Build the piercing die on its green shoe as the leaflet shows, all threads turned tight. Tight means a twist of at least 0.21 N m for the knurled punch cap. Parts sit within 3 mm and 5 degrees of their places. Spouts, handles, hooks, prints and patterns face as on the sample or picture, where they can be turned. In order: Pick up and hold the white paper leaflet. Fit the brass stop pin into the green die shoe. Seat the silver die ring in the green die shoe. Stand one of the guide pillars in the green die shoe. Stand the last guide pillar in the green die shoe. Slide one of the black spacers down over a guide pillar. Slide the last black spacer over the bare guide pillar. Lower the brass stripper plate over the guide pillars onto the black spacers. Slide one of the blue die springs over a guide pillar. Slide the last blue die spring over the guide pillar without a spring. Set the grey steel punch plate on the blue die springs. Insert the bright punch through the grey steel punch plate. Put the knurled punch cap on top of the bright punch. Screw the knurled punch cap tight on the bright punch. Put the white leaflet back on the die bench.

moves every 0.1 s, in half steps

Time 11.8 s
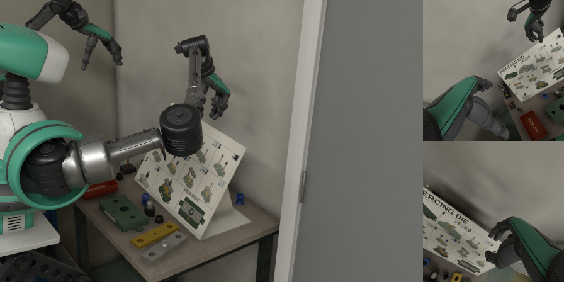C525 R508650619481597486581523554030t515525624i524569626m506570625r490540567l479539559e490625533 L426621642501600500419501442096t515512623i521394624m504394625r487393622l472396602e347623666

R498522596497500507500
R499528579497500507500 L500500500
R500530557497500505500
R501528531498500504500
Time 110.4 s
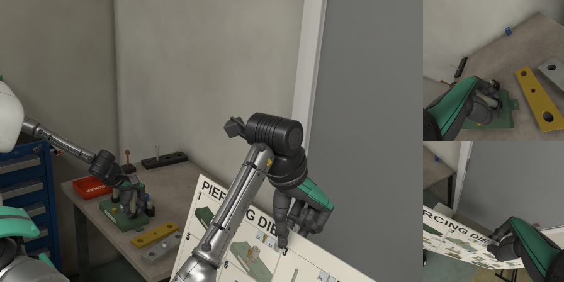C525 R541630431486598490579517559000t515539624i525549625m506553625r490543556l478542551e486631374 L454719590500600500443500418020t515472625i524438625m507437625r490458556l478458551e361638580

Lt500501500m500499500
Rt510536480i491479488m498485491 L498498499t500501500i500498500m500498500
Rm496484490 Lt500502500i500497500m500497500
Lt500505500i500493500m500494500r500501501l500501501
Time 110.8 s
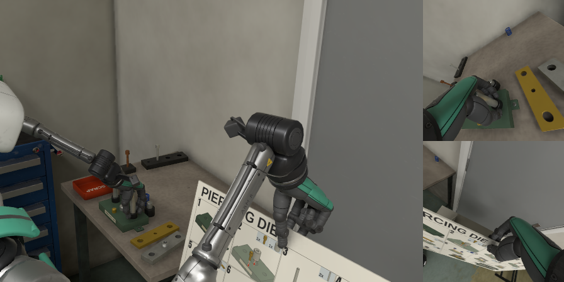C525 R541630431486598490579517559000t516539624i525549625m506552625r490543556l478542551e486631374 L454719590500600500444500417026t515475625i524435625m507434625r490458556l478458551e361638580

Rm498486492 Li500493500m500494500r500503503l500500503
Ri491478488m500488494 Lr500502506l500501504
Ll501503504
Rm496485491 Ll501502505
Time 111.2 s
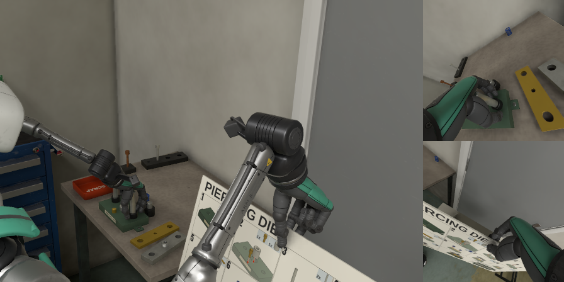C525 R541630431486598490579517558000t516539624i525550625m509552625r490543556l478542551e486631374 L454719590500600500444500417035t515479625i524429625m507429625r490460562l478461556e360638580

L500496500r500500502
L500474500r500500502
Ri491477488m498486492 L498448499r500500502l500500502
Rm499488493 L498420499r500500502e484472497
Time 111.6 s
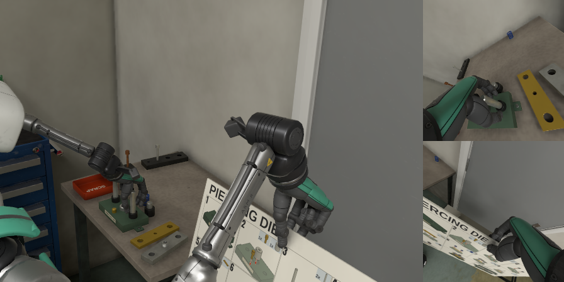C525 R541630431486598490579517558000t516539624i525550626m507551625r490543556l478542551e486631374 L454712590500600500444500417036t515479625i524428625m507428625r490460564l478461559e359636579

L498404499499496502500r500500502
Rm497486492 L501404498500480500500l501500500
L505422494500462500500t500502499i500497500m500497500
L520462481502444501500t500507499i500492500m500492500
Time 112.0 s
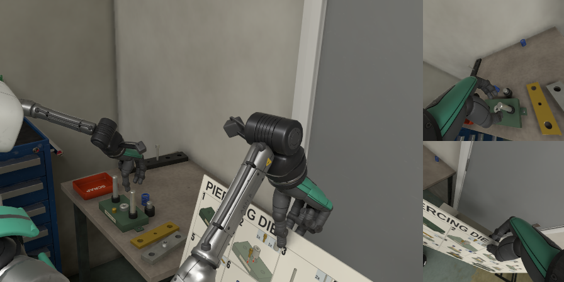C525 R541630431486598490579517558000t516539624i525550626m508552625r490543556l478542551e486631374 L455694589500600500461500408038t515480624i524427625m507427625r490460566l479461560e359630579

L537500467502432501500t500507500e607480492
L550524459502426501500e632492481
L553534456504426502500e637510470
L548542458504428502500e628526462
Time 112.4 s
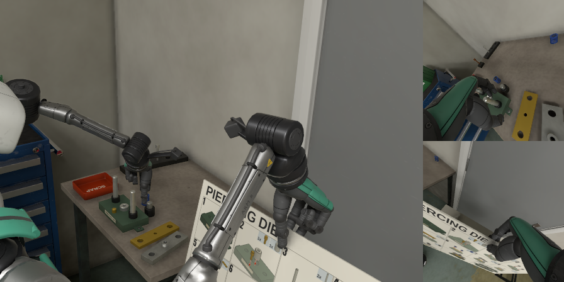C525 R541630431486598489579517558000t516539624i525550626m508552625r490543556l478542551e486631374 L465699580500600501514501401051t515486625i524421625m507421625r490460566l479461560e384629575

L539548463502428501500e610534456
Ri491478488m497485491 L528554473503430499500e596542454
L517560482504434502500
L511560490502448501500
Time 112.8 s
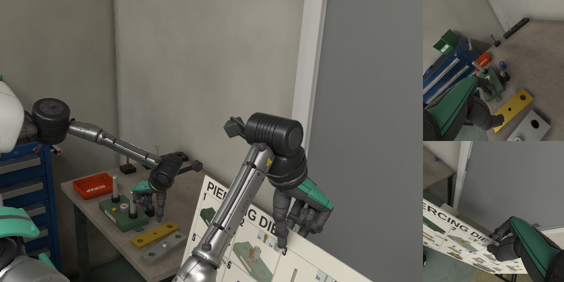C525 R541630431486598490579517558000t516539624i525550626m505552625r490543556l478542551e486631374 L471711575498600503560503420051t515486625i524421625m507421625r490460566l479461560e405638565

Rm500488493 L504556495500466500500
L500544500501484498500
L499530502
Rm496485491 L497514503500500500500
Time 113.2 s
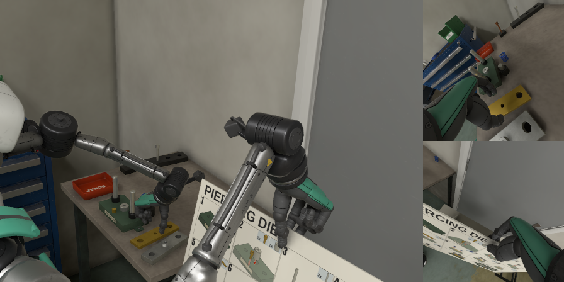C525 R541630431486598490579517558000t516539624i525550626m509552625r490543556l478542551e486631374 L471720575498600503569503428051t515486625i524421625m507421625r490460566l479461560e410645562

L497504501
L500500500500500500500
L500498500
hold
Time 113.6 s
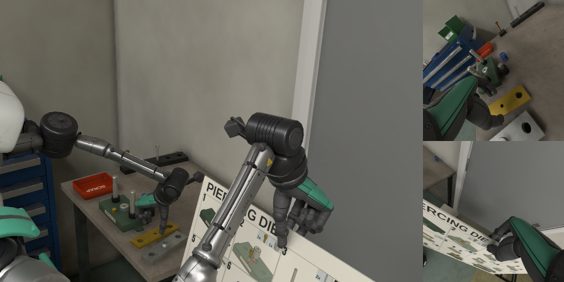C525 R541630431486598490579517558000t516539624i525550626m507552625r490543556l478542551e486631374 L471720575498600502569503428051t515486625i524421625m507421625r490460566l479461560e410645561

hold
hold
L504516502
L507532503t500495500i500503500m500502500
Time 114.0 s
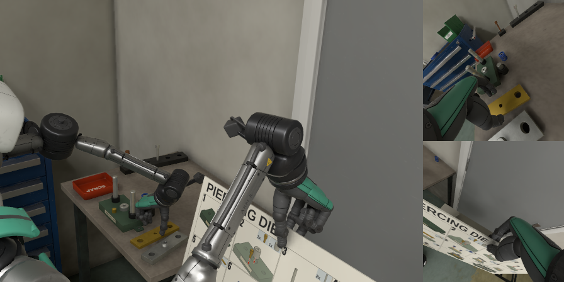C525 R541630431486598490579517558000t516539624i525550626m507552625r490543556l478542551e486631374 L472723575498600502569503428051t515486625i524421625m507421625r490460566l479461560e410646561

L504534502499500497500t500493500i500505500m500504500
L501524503i500505500m500504500
L498512499500500500500t500495500i500505500m500504500
L498504499t500501500i500499500m500504500
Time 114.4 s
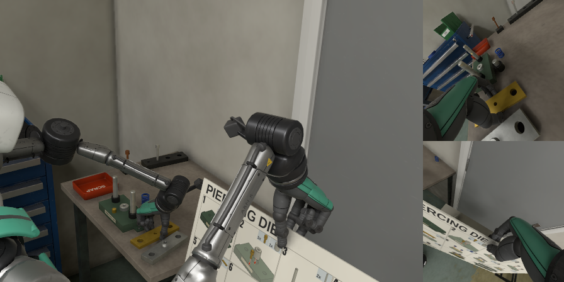C525 R541630431486598490579517558000t516539624i525550626m507552625r490543556l478542551e486631374 L472727575499600502569503428042t515481625i524425625m507424625r490460566l479461560e411649560

Lt500496499i499502500m500502500
Lt501484497i499508499m499506499r500499498l500500498
Lt502474493i499513497m499511496r500500497
Lt502471492i499514497m499513496l501500497
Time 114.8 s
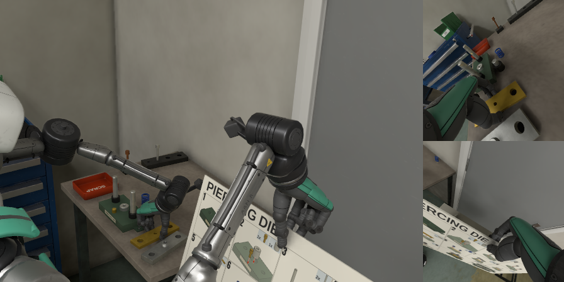C525 R541630431486598490579517558000t516539624i525550625m507552625r490543556l478542551e486631374 L473727575499600502569503428039t515479624i524426625m506426625r490460563l479461558e411649560

Li499515497m500514496r500500497
Lt502472492r500500497l501499498
Ll500500498
Lm499513496r500500497l500500498
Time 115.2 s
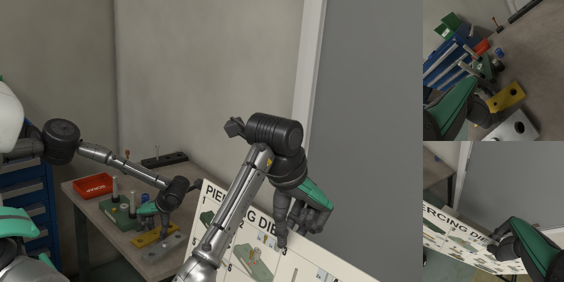C525 R541630431486598490579517558000t516539624i525550626m507552625r490543556l478542551e486631374 L472727575499600502569502428038t515479624i524426625m507426625r490460561l479460555e411649560

hold
Lr500499497l500499498
L498500499
L498490499
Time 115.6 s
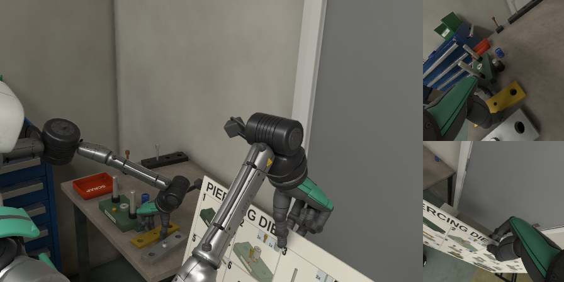C525 R541630431486598490579517558000t516539624i525550626m507552625r490543556l478542551e486631374 L472727575499600502569503428038t515479624i524426625m506426625r490459558l478460553e411649560

L498478499500502500500i498515497r500499499l500499498e497480505
L500462500500510500500
L500450500500522500500t502470491i498516496m500515496r500499499
L498438499500536500500t503479493i499513497m500512497r500499499
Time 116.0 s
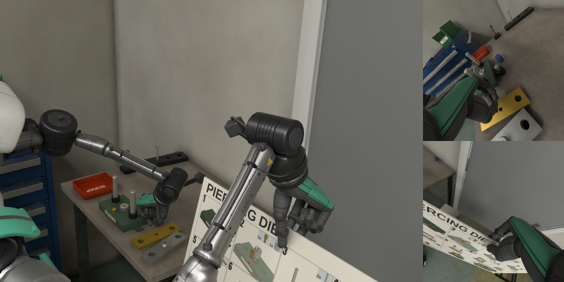C525 R541630431486598490579517559000t516539624i525550626m507552625r490543556l478542551e486631374 L473719575499600502560503420000t517453617i522441622m506439621r490458557l478459551e409644562

L496428500500546500500t501492498i500507499m500507499r500499499
L497422501500550500500t498519508i501493503m500494504r500502510l501502509
L497450501500534500500t498515508i501497503m500497505r500502510
Lt498510505i501499502m500499503
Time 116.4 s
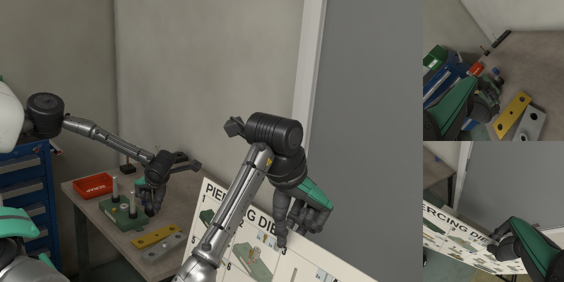C525 R541630431486598490579517558000t516539624i525550626m507552625r490543556l478542551e486631374 L472706575499600503535503406012t515465624i524438625m506438625r490460565l479461559e401635568

L500500500t500499502l500500502
L500500500500500500500t500495500i500505500m500505500
Lt500495500i500505500m500505500
Lt500495500i500505500m500505500
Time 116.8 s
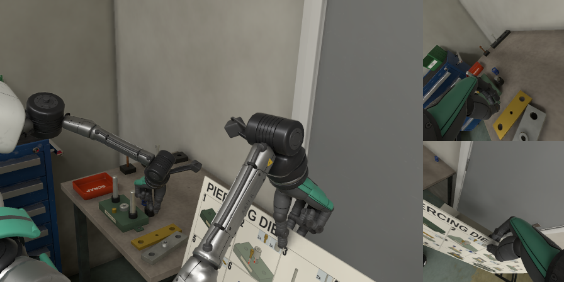C525 R541630431486598490579517558000t516539624i525550626m507552625r490543556l478542551e486631374 L472706575499600503535503406002t515460624i524443625m506444625r490460566l479461560e401635568

L496500498500498500500t500507500i500496500m500495500
L493504492500496500500t500514500i500489500m500488500
L489508486500492500500t500519500i500484500m500483500
L485508484500490500500t500519500i500482500m500483500
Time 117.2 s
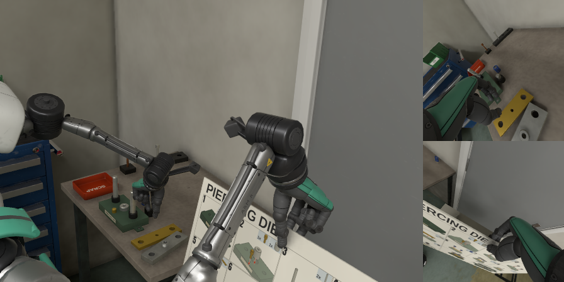C525 R541630431486598490579517558000t516539624i525550626m507552625r490543556l478542551e486631374 L471708573499600503539503408029t515475625i524431625m506431625r490460566l479461560e401636568

L485510484500490500500t500516500i500485500m500485500
L482512483500488500500
L481514478500488500500
L480516477500486500500m500499500
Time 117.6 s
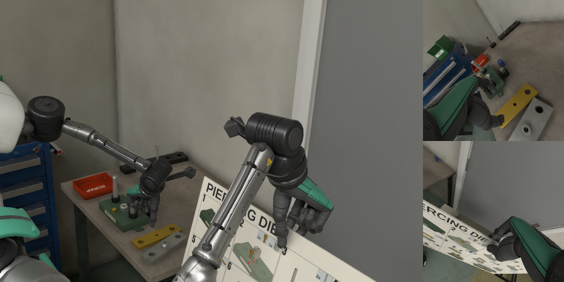C525 R541630431486598490579517558000t516539624i525550626m507552625r490543556l478542551e486631374 L467710569499600503547503412054t515487625i524419625m506419625r490460566l479461560e401637568

L480516477500484500500
L481518478500486500500
L486518483500488500500
L488520488499488502500
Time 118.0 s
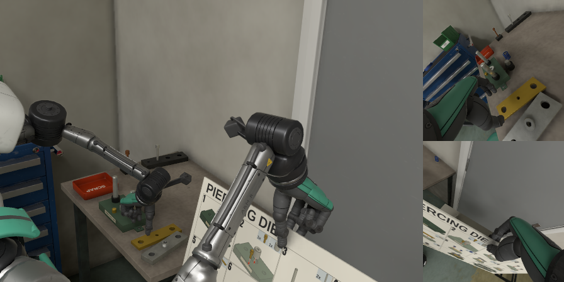C525 R541630431486598490579517558000t516539624i525550626m507552625r490543556l478542551e486631374 L464715565499600503556503417054t515488625i524419625m506419625r490460566l479461560e402640568

L491520491497488501500
L492518494498490499500
L494516495500492500500
L497512497500494500500e506502496
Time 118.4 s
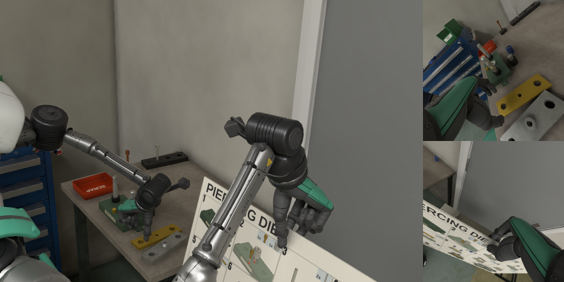C525 R541630431486598490579517558000t516539624i525550626m507552625r490543556l478542551e486631374 L462719564498600502562503421054t515488625i524419625m506419625r490460566l479461560e402643567

L498510499
L500508500500498500500
L497506501500498500500
L498504499
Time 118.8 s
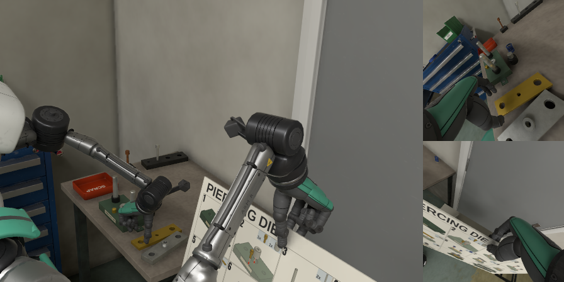C525 R541630431486598490579517558000t516539624i525550626m507552625r490543556l478542551e486631375 L462720564498600502563503422054t515488625i524419625m506419625r490460566l479461560e403644567

hold
hold
hold
L499516502
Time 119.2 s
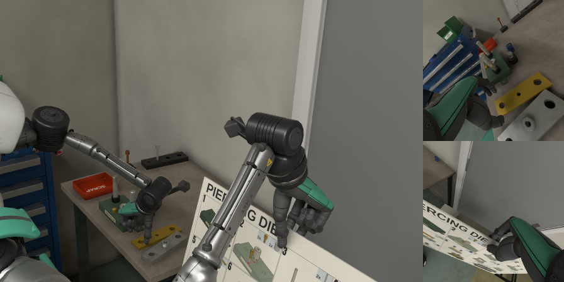C525 R541630431486598490579517558000t516539624i525550626m507552625r490543556l478542551e486631375 L462721564499600502563502422054t515488625i524419625m506419625r490460566l479461560e403644567

L497532501t500497500i500503500m500503500
L498532499t500495500i500505500m500505500
L500522500t500495500i500505500m500505500
L498512499t500495500i500505500m500505500
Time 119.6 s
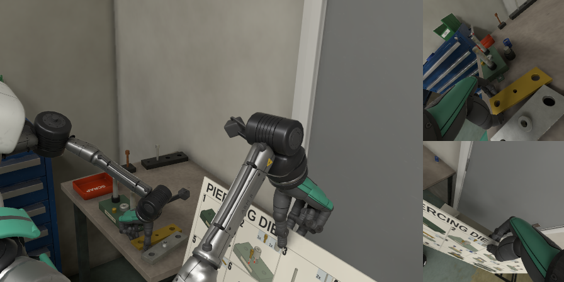C525 R541630431486598490579517558000t516539624i525550626m507552625r490543556l478542551e486631375 L462727564498600502563502422045t515484625i524424625m506424625r490460566l479461560e404647566

Lt500496500i500505500m500505500
Lt500496500i500505500m500505500
Lt500495500i499500500m500499500
Lt500493499i499503499m500502499r500500499l500500499
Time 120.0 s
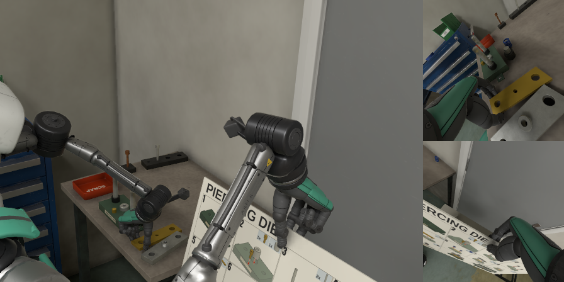C525 R541630431486598490579517558000t516539624i525550626m507552625r490543556l478542551e486631374 L462727563499600502563502422042t515483625i524426626m506426625r490460566l479461560e404647566

Lt500487498i499506499m500505499r500500497l500500497
Lt501482496i499510498m500509497l501500497
Lm500508498r500500497
Lt501481496i499510498m500509498r500500497l501499498
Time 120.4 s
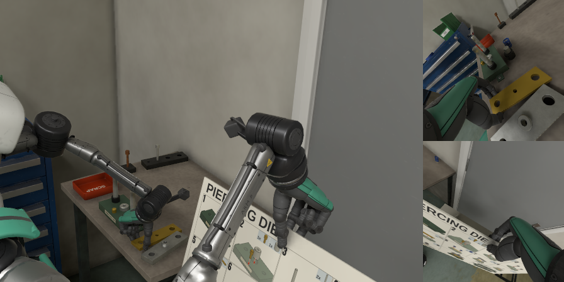C525 R541630430486598490579517558000t516539624i525550626m507552625r490543556l478542551e486631374 L462727563499600502563502422039t515482624i523427625m506428625r490460563l479461557e404647566

Lr500500497l500500498
L496502500r500500497l500500498
L481500493r500500497l500500498
L463498485500502500500
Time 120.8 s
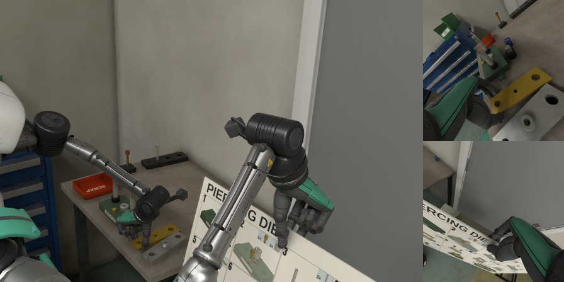C525 R541630431486598490579517558000t516539624i525550626m507552625r490543556l478542551e486631374 L460727562499600502563502422039t516482624i524428625m507428625r491460559l479460554e403647567

L453498478r500499498l500499498e475490517
L454498477500502500500
L462498478
L473498483t500486497i500507499m499506498l500500499
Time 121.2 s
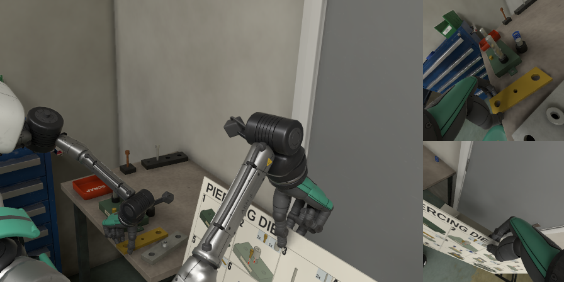C525 R541630431486598490579517559000t516539624i525550626m507552625r490543556l478542551e486631375 L452727558499600502562502421039t516482624i524428625m507428625r491459558l479459552e398646570

L484498491t500495500i500502500m500502500l501500500
Lt500501500i500499500m500499500l500500501
L498498499500502500500t500501500m500499500l500500501
Lt500501500i500498500m500498500
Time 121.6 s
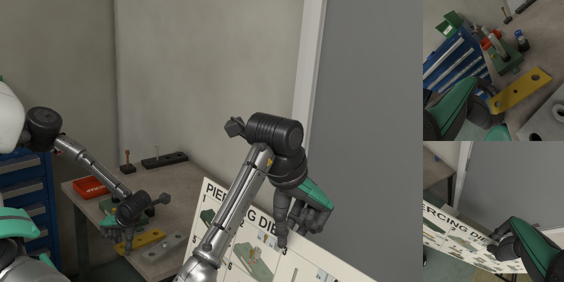C525 R541630431486598490579517558000t516539624i525550626m507552625r490543556l478542551e486631374 L450727557499600502561502421043t516484625i524426625m506426626r491459558l478459553e397646570

L500500500500500500500t500502500i500498500m500498500
Lt500505500i500494500m500493500r500501502l500501501
Lt500505500i500493500m500493500r500501504l500501504
hold
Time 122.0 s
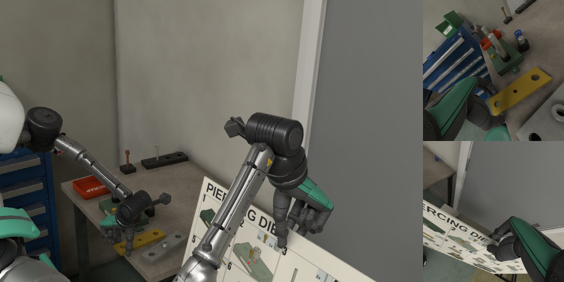C525 R541630431486598490579517558000t516539624i525550626m507552625r490543556l478542551e486631374 L450727557499600502561502421054t516488625i524420625m507420626r491460560l478461555e397646570

Ll501500504
Lr500500502l501501502
Lt499500500l500500502
L499496502r500500502l500500502
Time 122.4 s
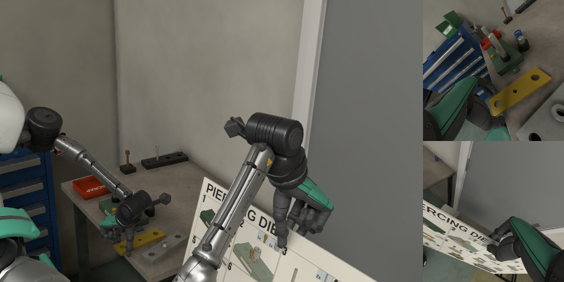C525 R541630431486598490579517558000t516539624i525550626m507552625r490543556l478542551e486631374 L450727557499600502561502421056t515489625i524418625m507419626r491460563l479461558e397646570

L505486504r499500502
L513476510t500499500
L528476521r500500502
L540482532
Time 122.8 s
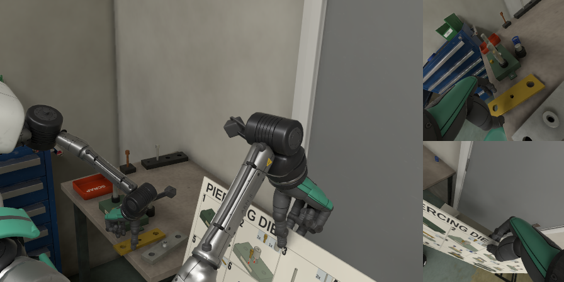C525 R541630431486598490579517558000t516539624i525550626m507552625r490543556l478542551e486631374 L455723561499600502561502421055t515489625i524418625m507419626r490460565l479461560e398644570

L540486532
L534488527e518492489
L524492520e515492491
L515494511
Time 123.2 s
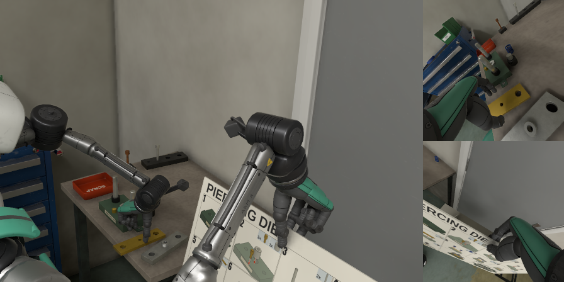C525 R541630431486598490579517558000t516539624i525550626m507552625r490543556l478542551e486631374 L462721566499600502561502421055t515488625i524418625m507419626r490460566l479461560e402643568

L506498505
hold
hold
hold
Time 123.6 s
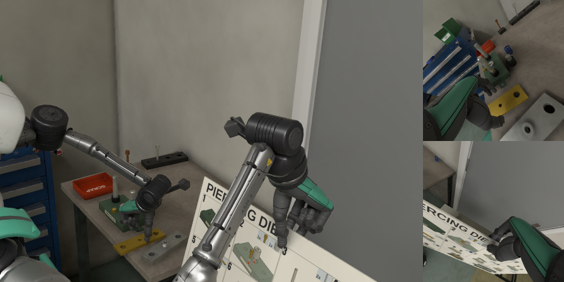C525 R541630431486598490579517558000t516539624i525550626m507552625r490543556l478542551e486631375 L462721566499600502561502421055t515488625i524418625m507419626r490460566l479461560e402643567

hold
L497516501500498500500
L499534502498496499500t500498500i500503500m500503500
L499534502t500495500i500505500m500505500
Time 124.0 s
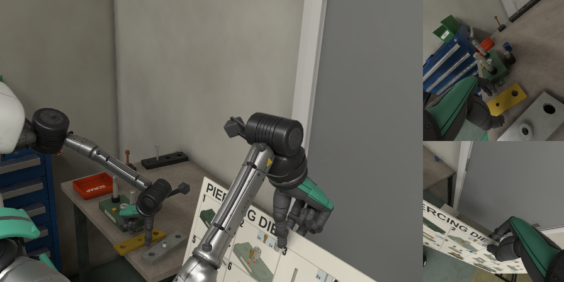C525 R541630431486598490579517558000t516539624i525550626m507552625r490543556l478542551e486631375 L462725566499600501563502422053t515488625i524420625m507420626r490460566l479461560e403645567

L498524499i500505500m500505500
L498512499t500496500i500505500m500506500
Lt500496500i500505500m500506500
Lt500496500i500501500m500501500
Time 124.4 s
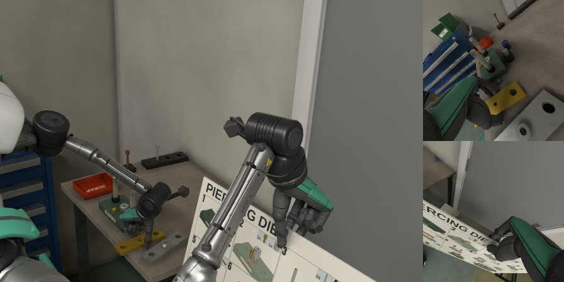C525 R541630430486599490579517559000t516539624i525550626m507552625r490543556l478542551e486631375 L462727566500600501563501422044t515484625i524425626m507426626r490460566l479461560e403647567

Lt500495500i500499500
Lt500495500
Lt500494500
Lt500494500
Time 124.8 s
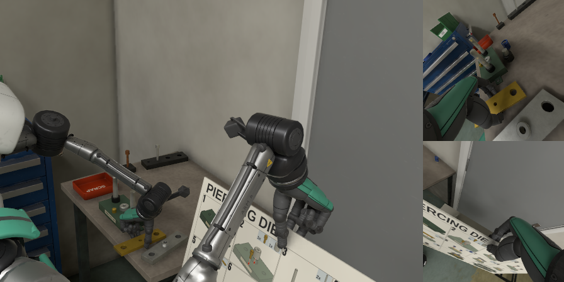C525 R541630430486598490579517558000t516539624i525550626m507552625r490543556l478542551e486631374 L463727566500600501562501422044t515482625i524424626m507424626r490460566l479461560e403647567

Lt500494500
Lt500494499i499503500m500503499
Lt501483496i499508498m499509497r500499498l500500498
Lt502473492i499513497m499513496r500500497
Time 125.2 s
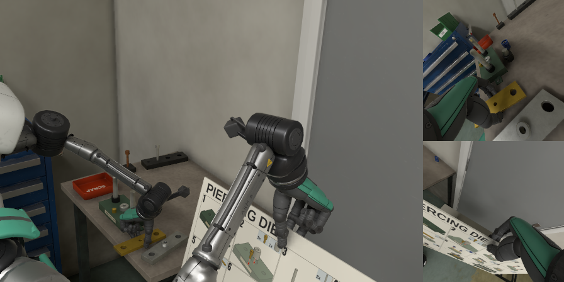C525 R541630430486598490579517558000t516539624i525550626m507552625r490543556l478542551e486631375 L463727566500600501562501422040t515480625i524426625m506426625r490460565l479461559e403647567

Lt503470491i499514497m499514496l501500497
Lt503470491r500500497
L497498503r500500497l501499497
L497490503m500514496r500500497
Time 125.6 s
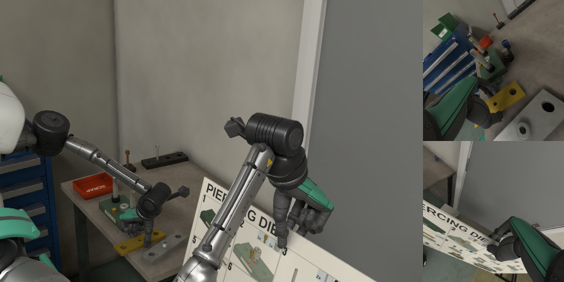C525 R541630431486598490579517558000t516539624i525550626m507552625r490543556l478542551e486631375 L462727566499600501562501422038t515479624i524426625m506426625r491460561l479460555e403647567

L497482501r500500497l500500498
L500476500r500500497l500500498
L498474499
L499472497t502472492i498514497r499499498l500499498
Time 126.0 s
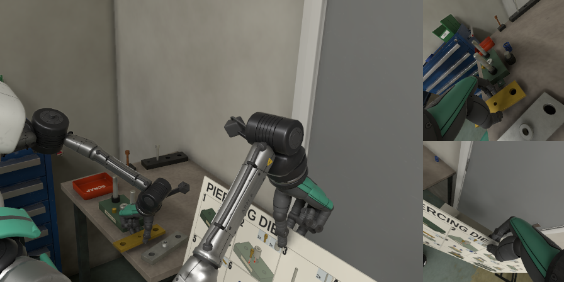C525 R541630431486598490579517559000t516539624i525550626m507552625r490543556l478542551e486631375 L462723566499600501563501422038t515479624i524426625m506426626r491460558l479460553e402646567

L498478499
hold
Lr500499499l500499499
hold
